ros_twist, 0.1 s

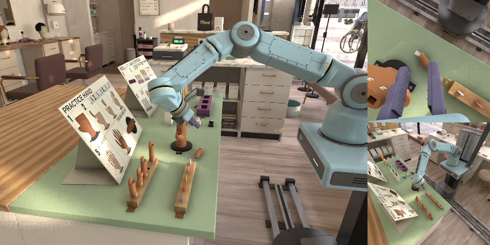R 583 43 140, -56 -38 -74, -65 75 10, 27. Base. Camera 495 876 514, 14 -91 -40, -99 -16 0

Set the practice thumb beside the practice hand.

twist: {linear: {x: -0.019, y: 0.015, z: -0.044}, angular: {x: 0.01, y: -0.10, z: 0.68}}
gripper: {position: 0.027}
cmd_vel: {linear: {x: 0.000, y: 0.000}, angular: {z: 0.00}}
